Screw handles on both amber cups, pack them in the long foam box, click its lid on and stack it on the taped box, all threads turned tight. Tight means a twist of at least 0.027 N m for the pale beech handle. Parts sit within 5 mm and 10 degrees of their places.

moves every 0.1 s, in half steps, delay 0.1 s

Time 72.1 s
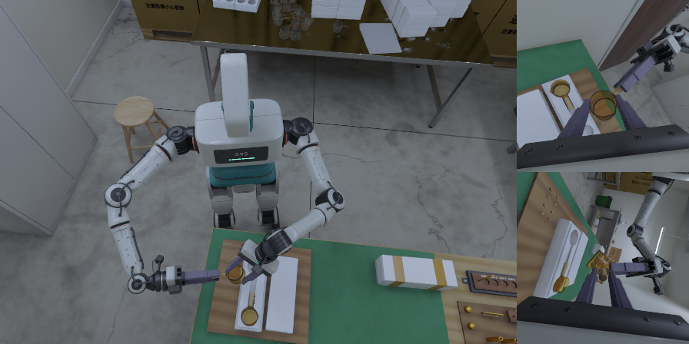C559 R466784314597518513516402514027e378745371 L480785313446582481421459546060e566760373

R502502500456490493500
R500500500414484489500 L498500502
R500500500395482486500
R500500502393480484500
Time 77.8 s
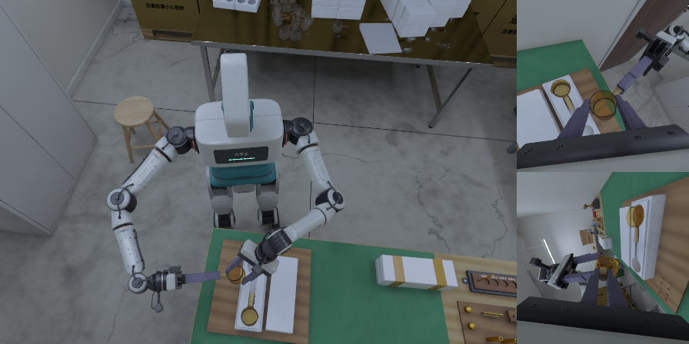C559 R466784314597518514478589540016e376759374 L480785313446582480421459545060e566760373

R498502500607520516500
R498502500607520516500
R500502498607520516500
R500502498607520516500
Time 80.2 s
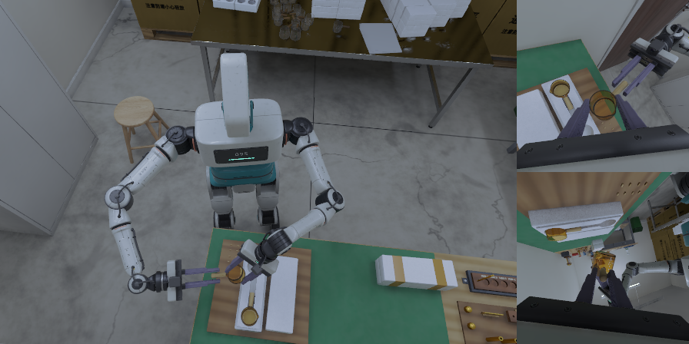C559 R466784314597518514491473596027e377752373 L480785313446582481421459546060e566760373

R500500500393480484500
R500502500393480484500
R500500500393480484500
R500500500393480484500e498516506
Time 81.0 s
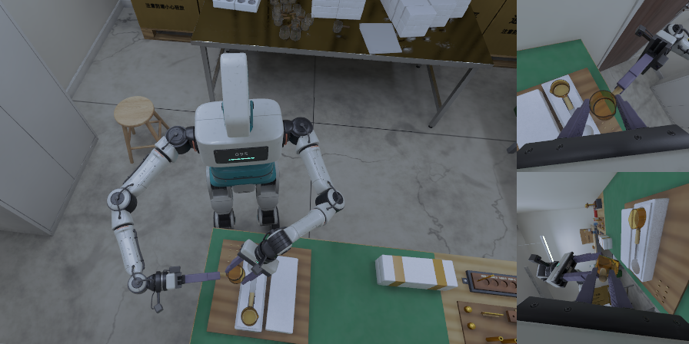C559 R466784314597518514480597515027e376760374 L480785313446582481421459546060e566760373

R502500500393480484500e500516506
R500502500393480484500
R500500500393480484500
R500500500393480484500
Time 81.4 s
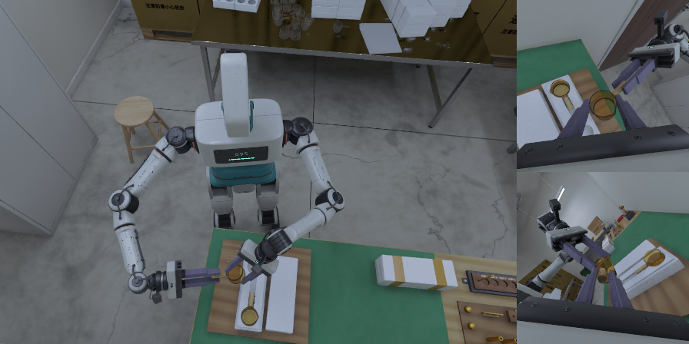C559 R466784314597518514494578438027e376764375 L480785313446582481421459546060e566760373

R500500500391480486500e504514500
R500500500391480486500
R500498502393480484500
R500502502393478484500
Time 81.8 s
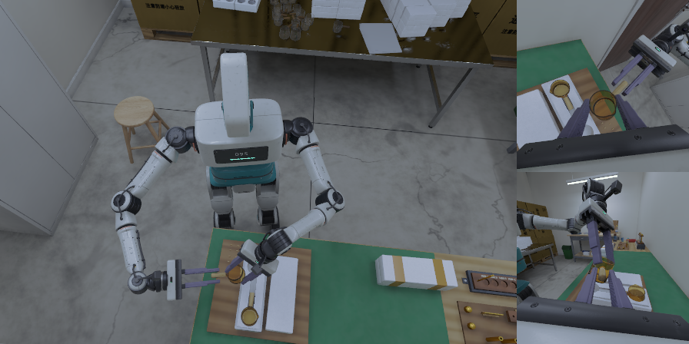C559 R466784313597518513512507401027e377768376 L480785313446582481421459546060e566760373

R500500500393480486500
R500500500393480486500e506512498
R500500500393480484500
R500500500401482486500
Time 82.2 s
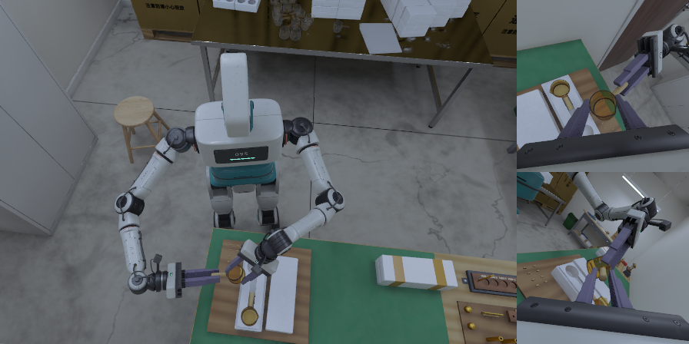C559 R466784314597518514523432430027e378773376 L480785313446582481421459546060e566760373

R500500500436488492500
hold
hold
hold
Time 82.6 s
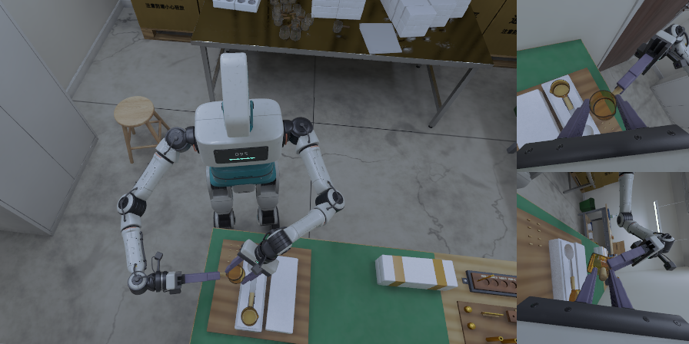C559 R466784314597518514522406472027e379775376 L480785313446582481421459546060e566760373

R500500500500500500484
hold
hold
hold
hold
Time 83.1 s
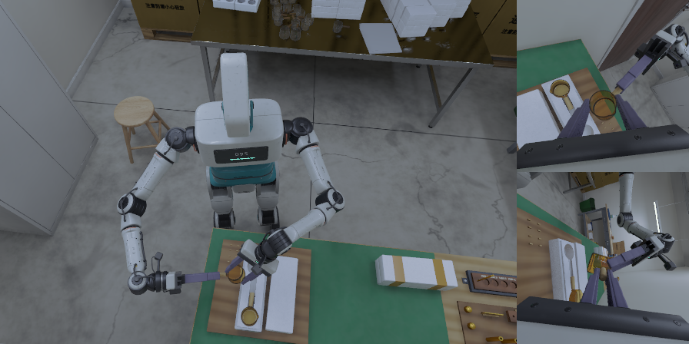C559 R466784314597518514522406472017e379775376 L480785313446582481421459546060e566760373

hold
R502500500524504503494
R502500500568512508500
R500500500597518514500
R500500500607520516500e490476497
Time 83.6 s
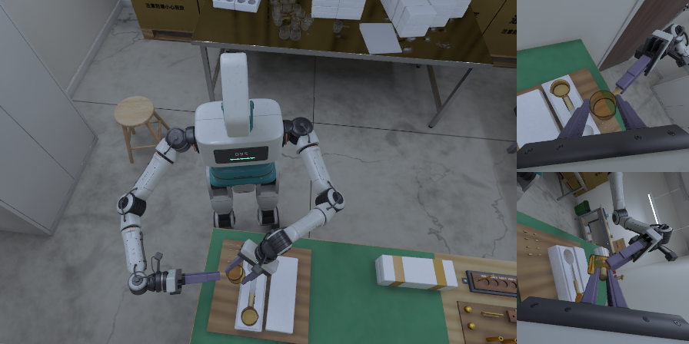C559 R466784314597518514523416450016e379774376 L480785313446582481421459546060e566760373

R500498500607520516500
R500500500607520516500
R500500500607520516500 L500500500500500500500
R500500500607522516500
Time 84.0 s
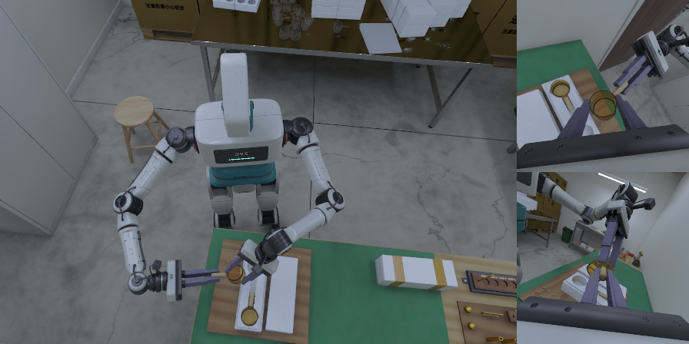C559 R466784314597518514518482403016e377770376 L480785313446582481421459546060e566760373

R500500500607522516500
R500500500607520514500e494474498
R500500498607520514500
R500500498609520516500
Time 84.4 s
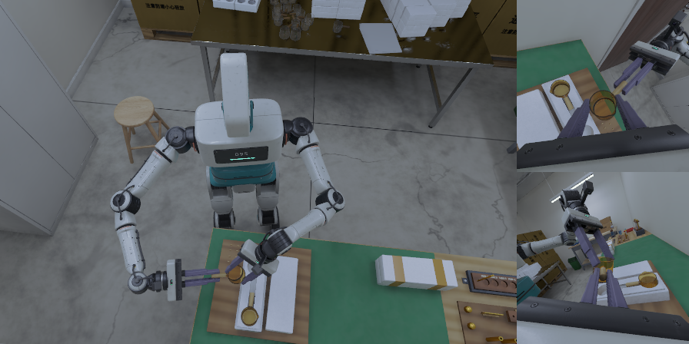C559 R466784314597518514501559420016e376766375 L480785313446582481421459546060e566760373

R500500500609520516500
R500500500607520516500
R500500500607520516500
R500500498607520516500
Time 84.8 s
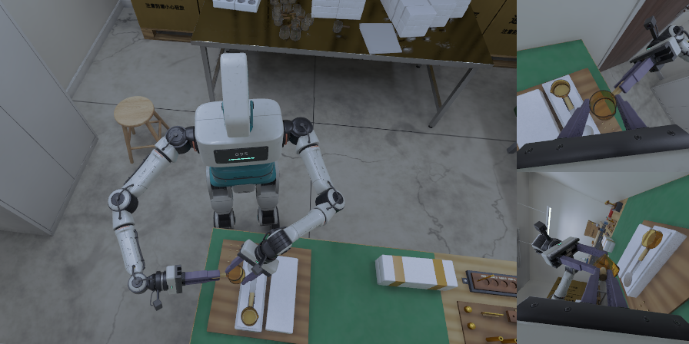C559 R466784314597517514484598489016e376762374 L480785313446582481421459545060e566760373

R500500498607520516500
R500502500607520516500e500474494
R500502500607520516500
R500500500607520518500
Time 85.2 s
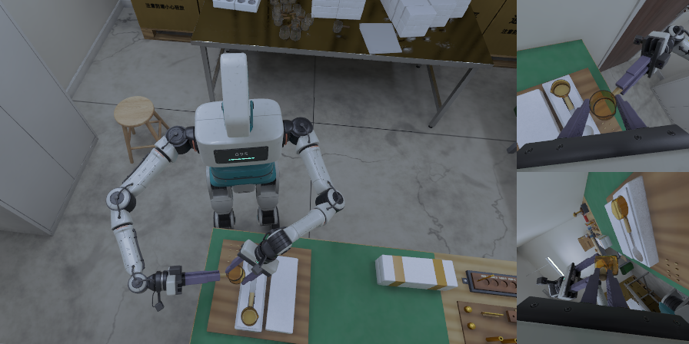C559 R466784314598517514478572566016e376757374 L480785313446582481421459545060e566760373

R500500500607518518500
R500502500609518516500 L500498502
R500502500609520514500
R500500500607520516500e504476496
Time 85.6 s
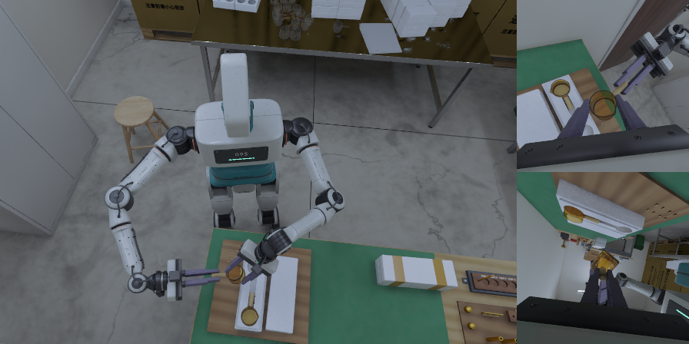C559 R466784314597518514486498599016e376753373 L480785313446582481421459545060e566760373

R500500500607520516500
R500502500607520516500
R500502500607520516500
R500500500607520516500e510474495
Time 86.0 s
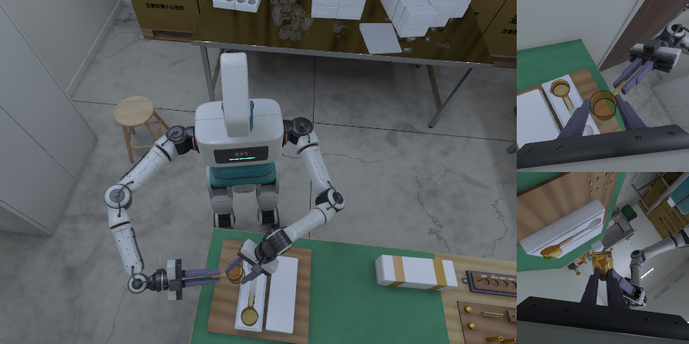C559 R466784314597518514504426567016e377749372 L480785313446582481421459546060e566760373

R500500500584516511511 Le498506500
R500500500540508506500
hold
R500498500500500500500
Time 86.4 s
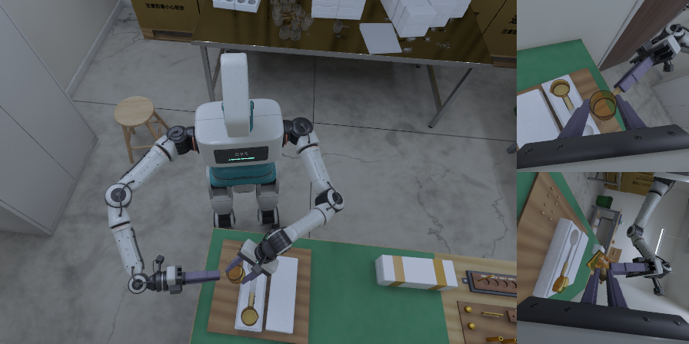C559 R466784314597518513516402514016e378745371 L480785313446582481421459546060e566761373

hold
R500500500
R500500500476494497500
R500500500432486490500
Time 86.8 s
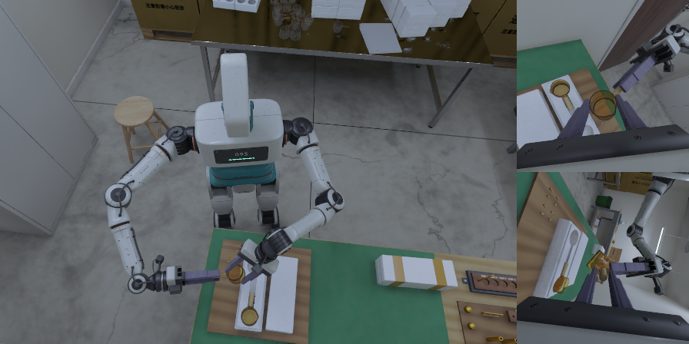C559 R466784314597518513516402514027e378745371 L480785313446582481421459546060e566761373

R500500500403482486500
R500500500393480484500e496514504
R500500500393480484500
R500500500393480486500
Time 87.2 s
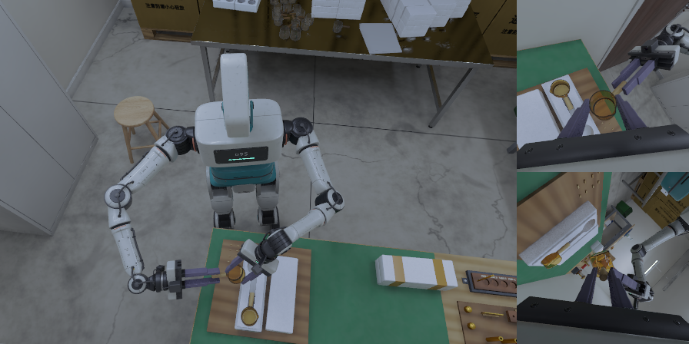C559 R466784314597518514503429571027e377749372 L480785313446582481421459546060e566761373

R498500500391480486500
R500500500391480484500
R500500500393480484500
R500500500393480484500
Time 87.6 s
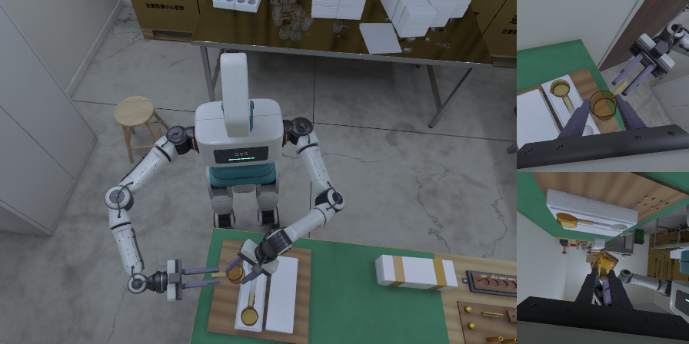C559 R466784314597518514485504599027e376753373 L480785313446582481421459546060e566761373

R500500500393480484500e498514504
R500500500393480484500
R500498500393480484500
R500500500393482486500
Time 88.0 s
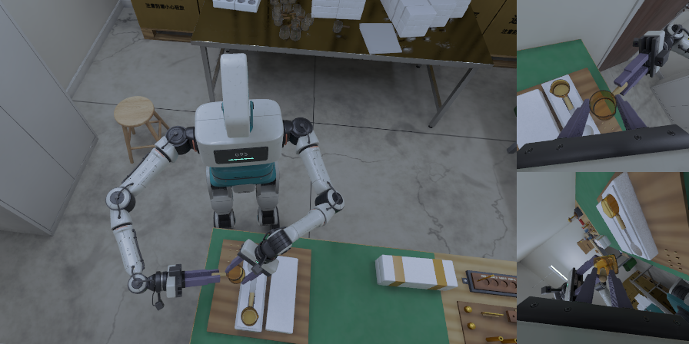C559 R466784313597518514477575562027e376757373 L480785313446582481421459546060e566761373

R500500500416486489500
R500500502460492494500
R500500500490498497500
hold
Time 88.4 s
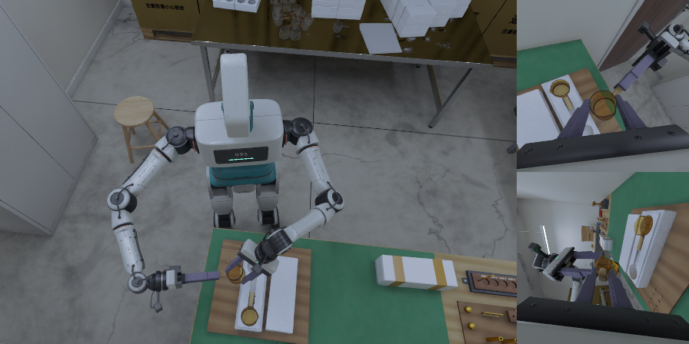C559 R466784314597518514480598507027e376761374 L480785313446582481421459546060e566761373

R500500500500500500482
hold
hold
hold
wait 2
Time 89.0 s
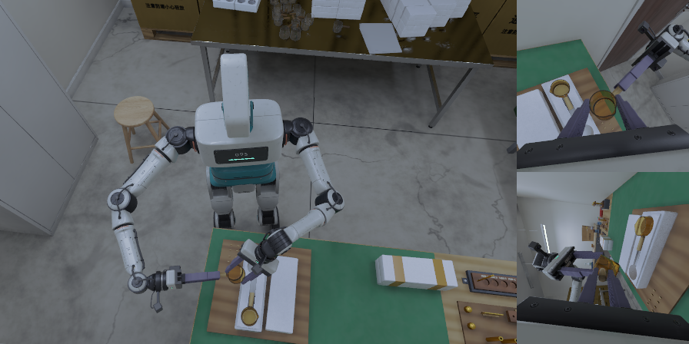C559 R466784314597518514481598507016e376761374 L480785313446582481421459546060e566761373

hold
R500500500500500500493
R500500500522504503500
R500500500560512507500
R500500500585516513500e500482498
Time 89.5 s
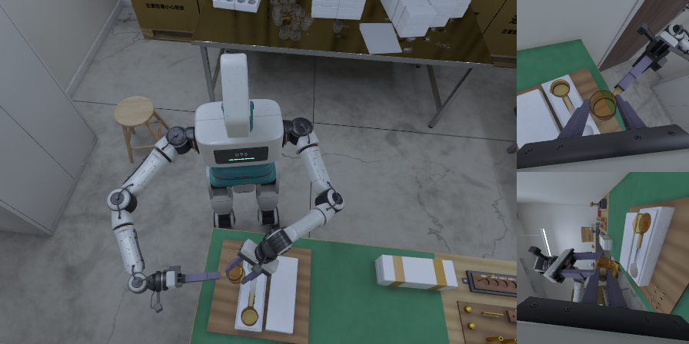C559 R466784314597518514479596520016e376761374 L480785313446582481421459546060e566761373

R500500500593518513500
R500500500595518514500
R500500500595518514500e502478494
R500500500595516514500
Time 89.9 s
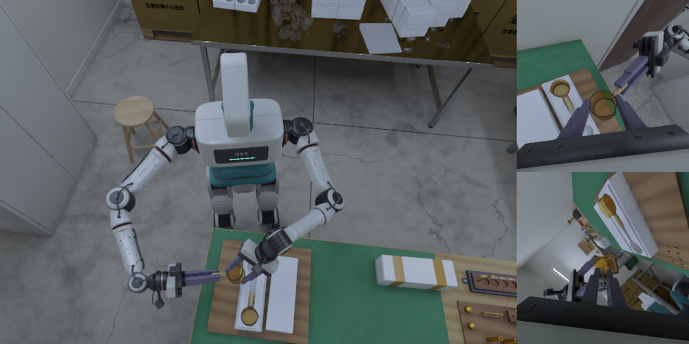C559 R466784314597518514479557579016e375757374 L480785313446582481421459546060e566761373

R500500500595518514500
R500500500595518514500
R500498500595518514500
R500498498595516514500
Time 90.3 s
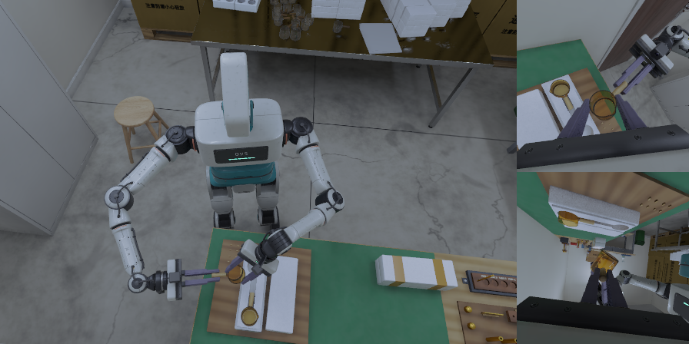C559 R466784314597518514488488599017e376753373 L480785313446582481421458545060e566760373

R500500500595516514500e506478494
R500500500595518514500
R500500500595518516500
R500500500576514510500
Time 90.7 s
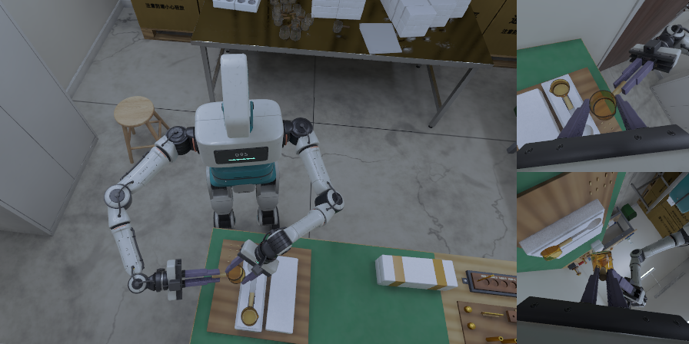C559 R466784314597518513504426567017e377749372 L480785313446582481421458545060e566761373

R500502500538506506500
hold
hold
hold
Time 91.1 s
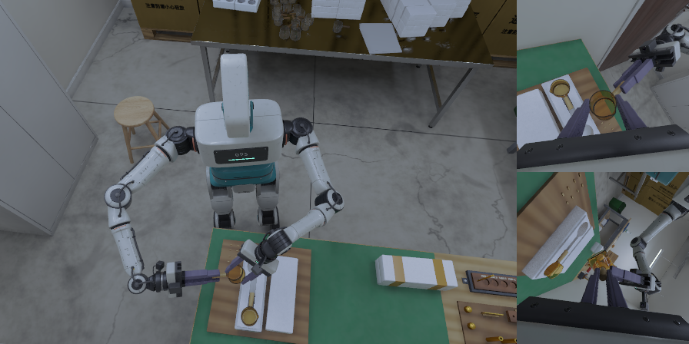C559 R466784314597518514510412546016e378747372 L480785313446582481421459545060e566761373

R500500500500500500511
hold
hold
hold
R484498499498500500500
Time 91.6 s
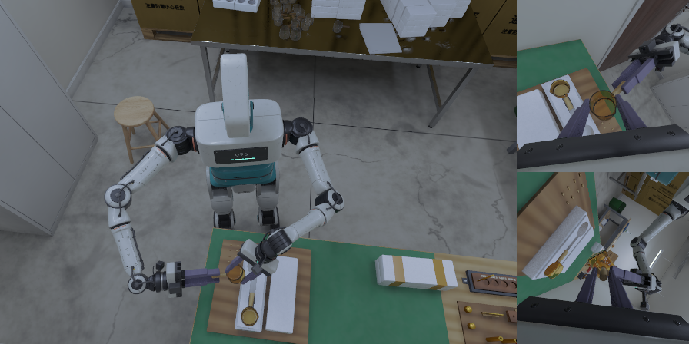C559 R466784314597518514510412546027e378747372 L480785313446582481421459546060e566761373

R454492495494498502500
R440492495476488505500
R450500501447476509500
R465508508429466510500e515484491 L506508506504494494500
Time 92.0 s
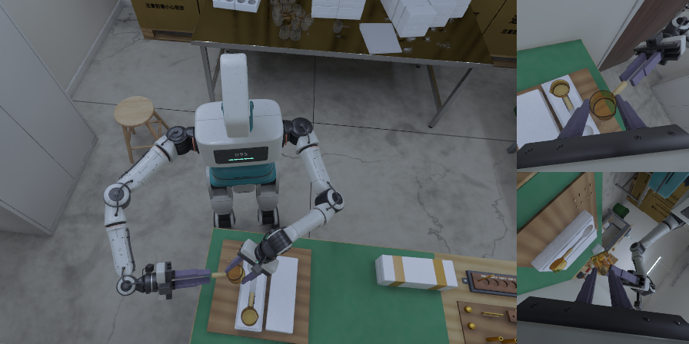C559 R457783313596523517509419559027e377747372 L480785313446582481421459546060e566761373

R473510512425462512500e513478491 L517520521513482487500
R477512513423462510500e502478500 L522526531519470477500
R479514513423462508500 L528530536520460469500
R479514513425460508500 L528528536516454465500
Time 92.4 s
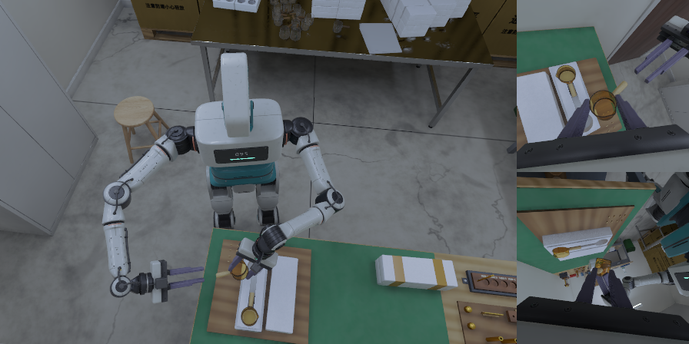C559 R451785315588542524492464593027e378743371 L484789318460590482410465528060e566759373

R479514511425458510500 L530524532510452465500
R481514509425458510500 L528520528502450466500
R483516511425458510500 L527520524494448468500e469470490
R483514511427458510500e468482530 L525518521488446469500e473452490
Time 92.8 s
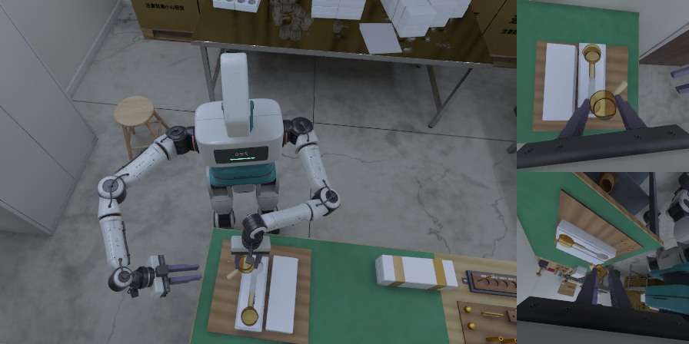C559 R447789318577561521462517591027e375739375 L490795325492597477401490491060e560753371

R483512509427456510500e468482532 L523516519482448473500e472436494
R484514507429456512500 L523516517475450475500e464428498
R483516509429456514500 L521522515471450478500e450436499
R484512507429456516500 L517522511469454480500e446444503
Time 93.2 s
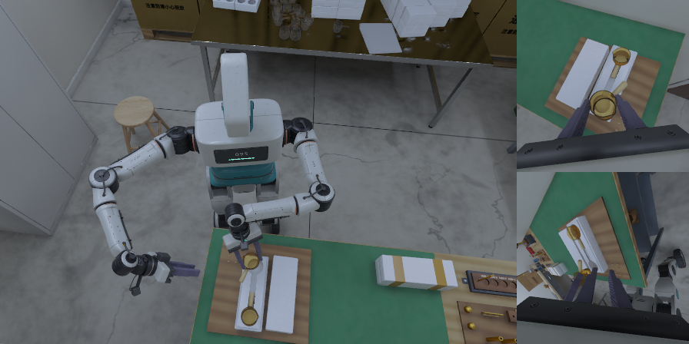C559 R443792320566575507434553553027e367736382 L495799329523591465412505454060e554741370

R484512507431456520500 L516522509471462484500e442462503
R486512507433456522500 L512526507475470489500e452488501
R486512507432454524500 L506532502480480493500e466510498
R482512507434456526500 L502526500490490497500
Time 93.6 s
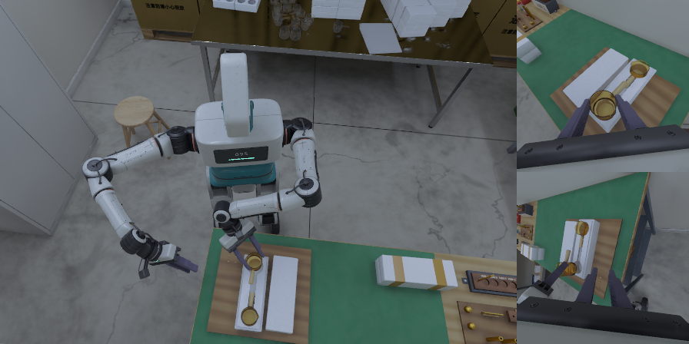C559 R440795321555582485417555497027e360736391 L498804330544578456427501431060e542733370

R482510507436458528500 L500512500496496500500
R484508507440462529500
R484506505448466529500 L500500500
R484506505458472526500
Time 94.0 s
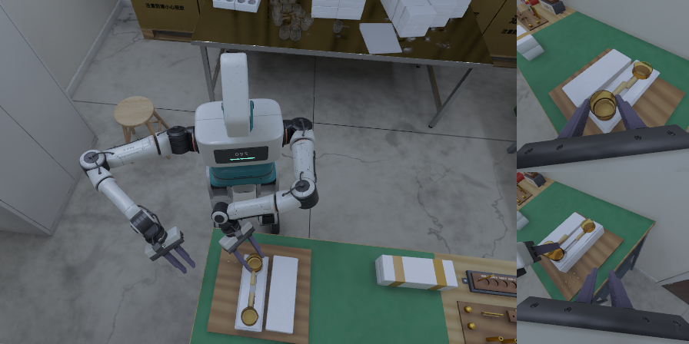C559 R436796323546580462416524451027e353739401 L498807330545577455430500429060e539735370

R486506505467478520500
R490504505477486513500
R494502502490494505500
R498502500
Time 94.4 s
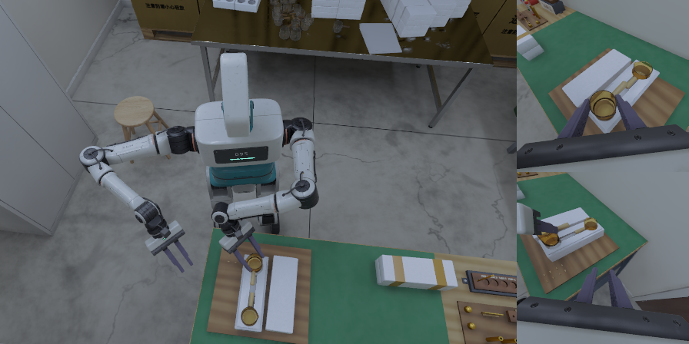C559 R433797324541576450423500436027e350742407 L498807330545577455429500429060e540735370

hold
hold
L500522502
L500544502502500500500
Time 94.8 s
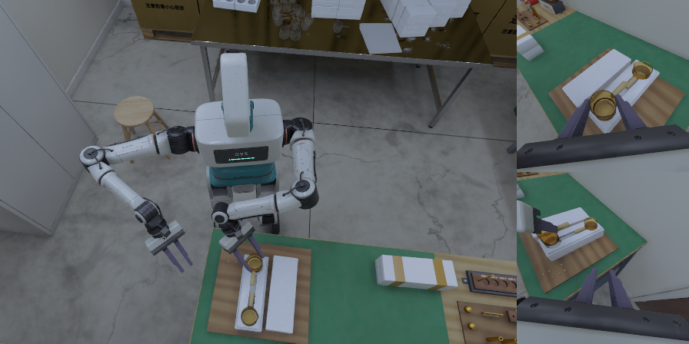C559 R433797324542576450423500436027e350742408 L498807330545577455430500429060e540735370

L502552500
L500550500502498502500
L500540500
L500528500
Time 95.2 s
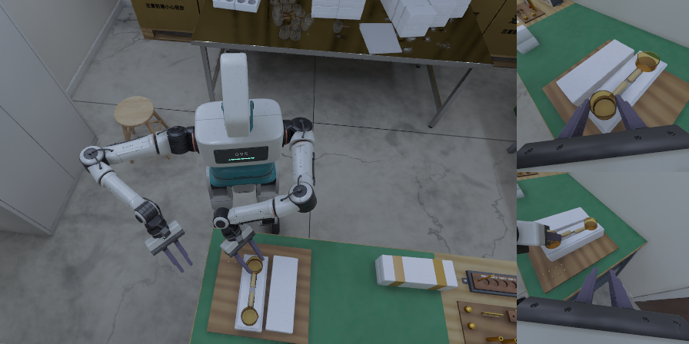C559 R433798324542576450423500436027e350742408 L498818330545578456430501428060e538741369

L500516502
hold
hold
hold
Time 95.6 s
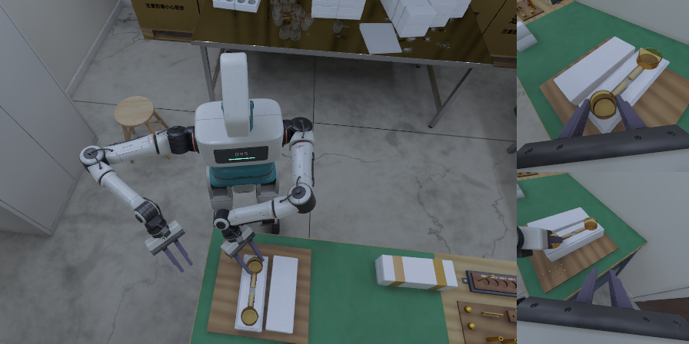C559 R433797324542576450423500436027e350742408 L498821330545577456430500428060e538743369

L500502500
L500500500502500502523
hold
hold
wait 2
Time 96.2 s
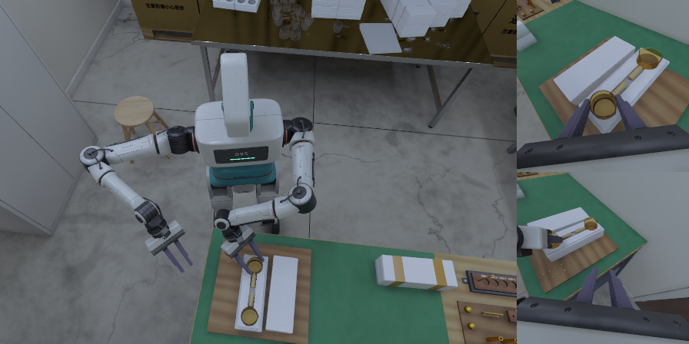C559 R433798324542576450423500436027e350742408 L498821330545578456430500428065e538743369

hold
L500496500
L498472504
L498444504500506500528
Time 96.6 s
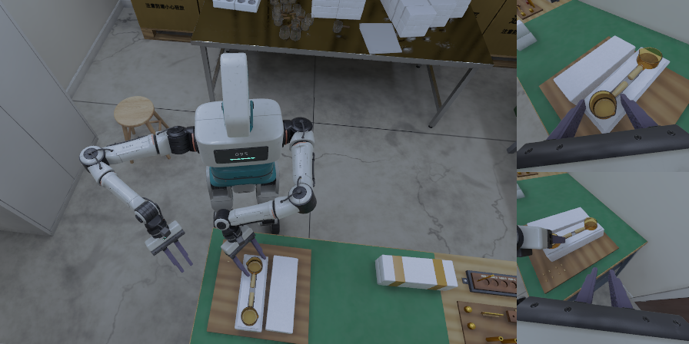C559 R433797324542576450423500436027e350742408 L498821330545578456430500428083e538743369

L513430491500526500500
L534430472500544498500
L555446455500556500500
L569466446498560500500
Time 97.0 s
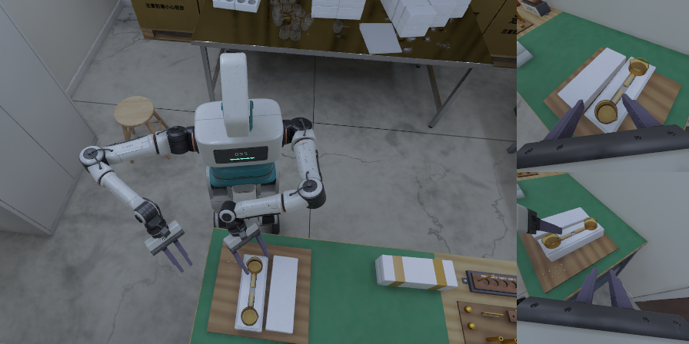C559 R433797324542576450423500436027e350742408 L501807328536578449418500442102e549733370

L575486442498560500500
L573500442498558498500e631500558
L567518446498556498500e611512558
L553534451500550500500e587524551
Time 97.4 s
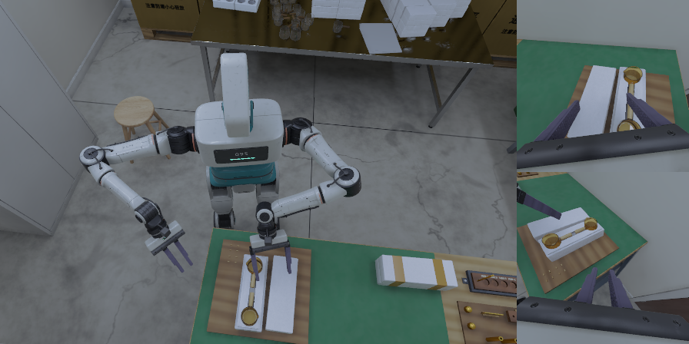C559 R433798324542576450423500436027e350742408 L517803316510577437401500484111e579730380

L532548466500536500500e550532529
L513550479498522500500e520530509
L501534490498510500500
hold
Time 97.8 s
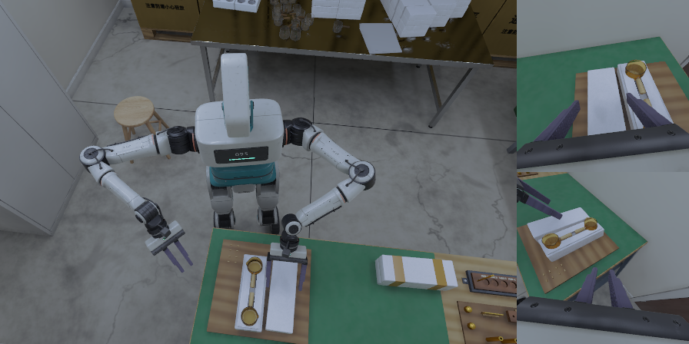C559 R433798324542576450423500436027e350742408 L525812308492577436401500512111e591736387

hold
hold
L500522498
L502546496502500500500
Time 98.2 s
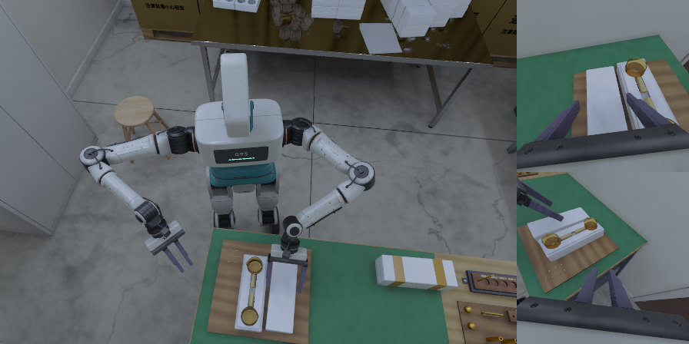C559 R433797324542576450423500436027e350742408 L525813308492576436401500513111e591736387

L502558494
L500554492
L498546492
L498534494e490516491
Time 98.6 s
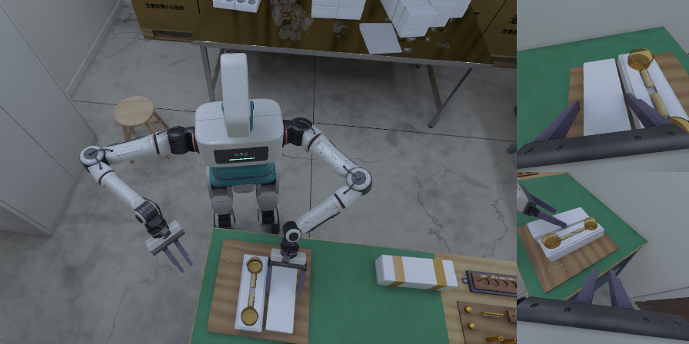C559 R433797324542576450423500436027e350742408 L525824306492577437401500513111e590743385

L500518496
hold
hold
hold
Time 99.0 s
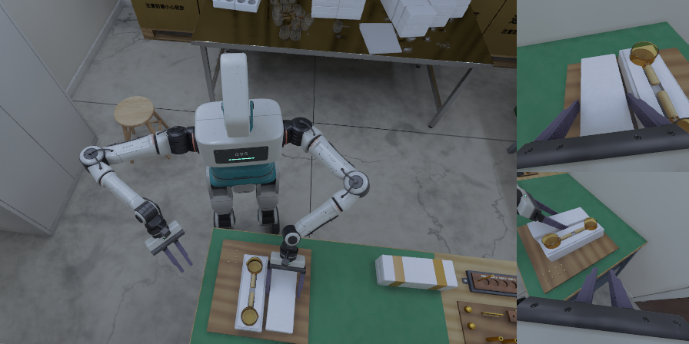C559 R433797324542576450423500436027e350742408 L525829305491577437401500513111e589745384

L500500500500502500493
hold
hold
L500500500500500500493
hold
